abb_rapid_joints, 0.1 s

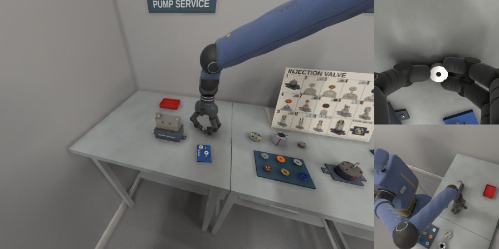R joints 128 22 -126 118 -56 21 -60, 658 -58 4, 0 0 -100, -48 -88 0, 14, tips 0 -20 158, 15 18 159, -15 17 159. Torso joints 504. Base. Head 3 40. Camera 141 1 479, 76 4 -65, 5 -100 0
MoveAbsJ [127.6,21.5,-126.5,117.9,-55.8,21.3,-59.5], vmax, fine, tool0;
g_MoveTo 14.5;
Set_thumb [0.0,-19.5,157.9];
Set_index [15.2,18.0,159.2];
Set_middle [-15.2,17.0,159.4];
Set_torso [503.6];
Set_base [0.0,0.0,0.0];
Set_head [3.0,40.1];

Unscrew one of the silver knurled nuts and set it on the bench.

MoveAbsJ [127.5,21.5,-126.5,117.9,-55.7,21.2,-59.5], vmax, fine, tool0;
g_MoveTo 18.2;
Set_thumb [0.0,-22.0,157.9];
Set_index [15.2,20.5,159.2];
Set_middle [-15.2,20.0,159.4];
Set_base [-0.1,0.0,0.0];
Set_head [3.2,40.2];
